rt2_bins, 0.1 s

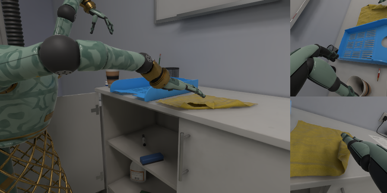R 560 -14 353, 13 44 -89, 99 3 16, 25, tips 47 87 63, 23 120 81, 4 128 86. L 250 381 628, 0 0 -100, -100 0 0, 81, tips 13 10 103, 18 -89 104, 3 -89 105. Camera 431 -611 508, 4 98 -22, 100 -4 -1

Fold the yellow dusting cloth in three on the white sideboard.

0 133 128 128 137 132 119 179 128 128 128 128 128 128 128 128 128 128 128 128 128 128 128 0 128 128 128 128 128 128 128 128 128
